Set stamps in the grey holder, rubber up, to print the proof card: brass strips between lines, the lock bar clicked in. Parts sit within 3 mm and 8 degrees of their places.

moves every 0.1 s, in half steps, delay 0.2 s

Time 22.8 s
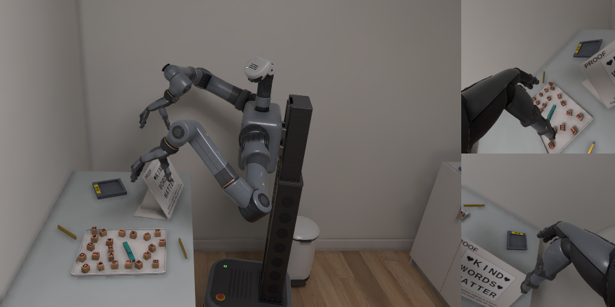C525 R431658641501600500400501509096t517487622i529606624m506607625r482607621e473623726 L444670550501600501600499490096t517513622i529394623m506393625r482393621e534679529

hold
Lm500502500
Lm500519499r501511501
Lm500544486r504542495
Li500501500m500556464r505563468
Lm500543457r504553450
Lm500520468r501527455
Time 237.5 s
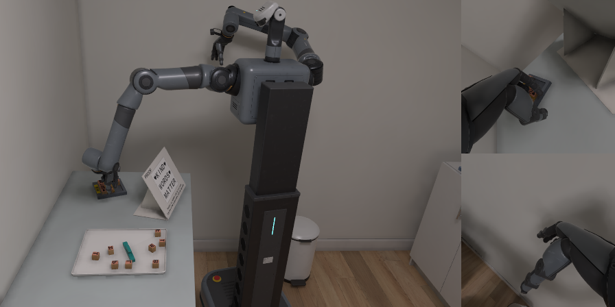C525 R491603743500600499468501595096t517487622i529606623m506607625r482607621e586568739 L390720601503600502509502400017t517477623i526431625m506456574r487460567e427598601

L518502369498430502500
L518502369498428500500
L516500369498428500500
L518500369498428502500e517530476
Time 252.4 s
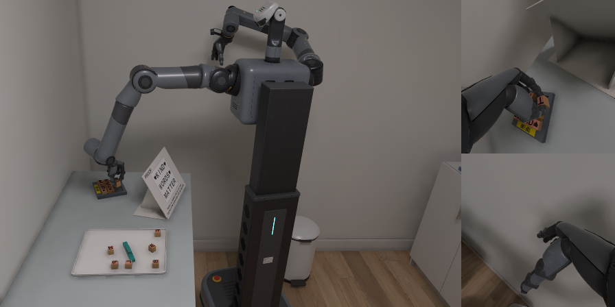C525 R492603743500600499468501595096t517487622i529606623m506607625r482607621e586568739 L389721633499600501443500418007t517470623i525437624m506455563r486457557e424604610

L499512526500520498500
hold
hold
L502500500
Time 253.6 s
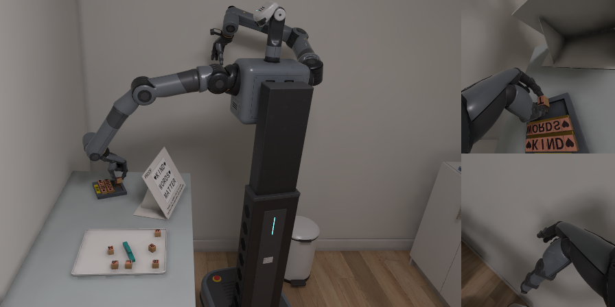C525 R492603743500600499468501595096t517487622i529606623m506607625r482607621e586568739 L388725641500600500428501430007t517470623i525437624m506455563r486457557e423612615

L498508500500506500500
L496514500498510500500
L496520500498508500500
L498524500
L500526500
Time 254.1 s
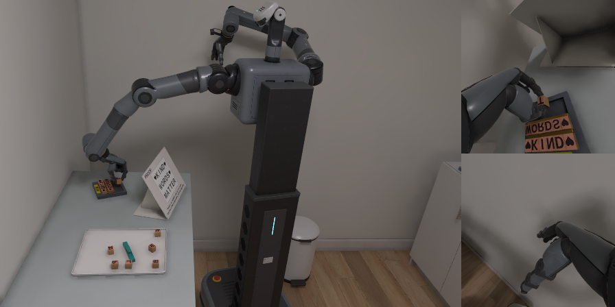C525 R492603743500600499468501595096t517487622i529606623m506607625r482607621e586568739 L387727641501600500425500434007t517470623i525437624m506455563r486457557e424616616

L500524500
L500518502
L500512504
L499506506
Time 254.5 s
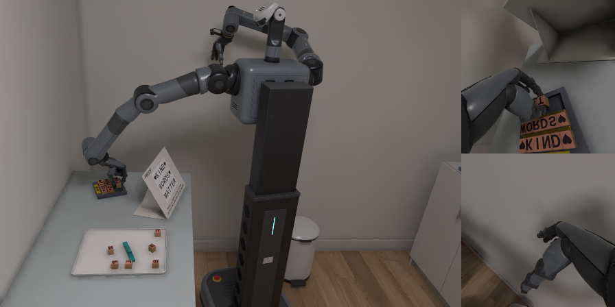C525 R491603743500600499468501595096t517487622i529606623m506607625r482607621e586568739 L387732641501600500425500434007t517470623i525437624m506455563r486457557e426623618

L499502508
L497502506
hold
hold
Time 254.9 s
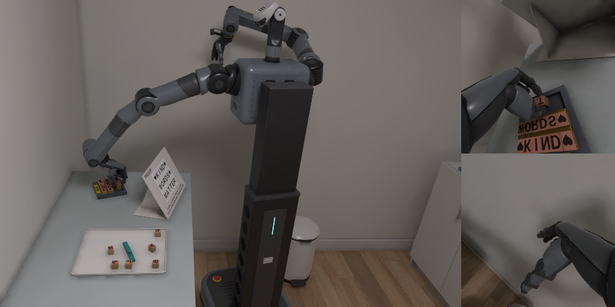C525 R492603743500600499468501595096t517487622i529606623m506607625r482607621e586568739 L387733642501600499425500434007t517470623i525437624m506455563r486457557e426624619

hold
Lt501493498i499506498
L500500502t500498500i500502500
L502500502500500500500t500501500i500499500
L502500502t500501500i500499500
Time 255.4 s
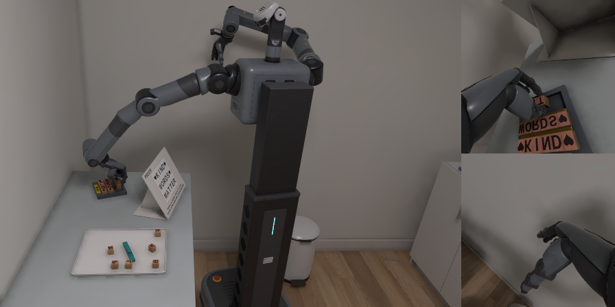C525 R492603743500600499468501595096t517487622i529606623m506607625r482607621e586568739 L387733642501600499425500434008t517470623i525437624m506455563r486457557e426624619

L504500502t500501500i500498500
Lt500502500i500497500
L502490500t500502500i500497500
L500478500i500497500
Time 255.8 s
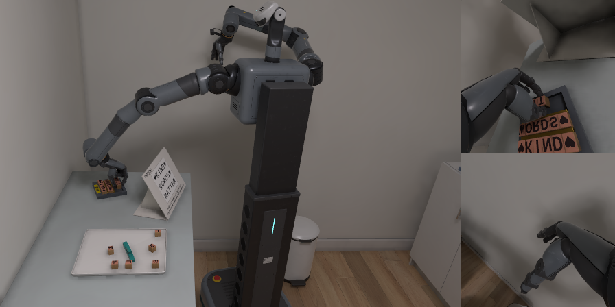C525 R491603743500600499468501595096t517487622i529606623m506607625r482607621e586568739 L387733643501600499425500434011t517473624i525435624m506455563r486457557e426623619

L501458494500498500500t500502500i500499500m500500502r500501502
L502444484500492500500t500502500i500499501m500501505r500501505
L504448454500478500500t500502500i500499501m500502507r500501505
L508466418500462500500m500501508r500501505
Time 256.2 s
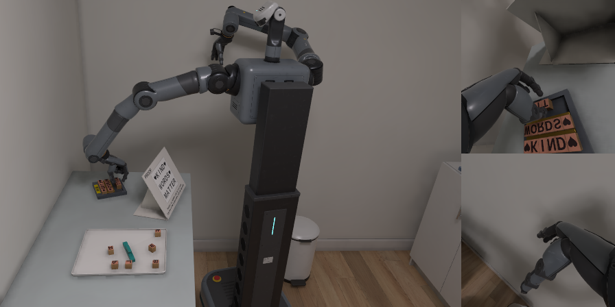C525 R491603744500600499468501595096t517487622i529606623m506607625r482607621e586568739 L387724641500600499428500431015t517475623i525432625m506456567r487458560e423613615

L510484388500448500500t500501500i500499500m500500506r500501505
L508494368502440500500t500501500m500499504r500501505
L509498360500436500500
L509500362500436500500m500500501
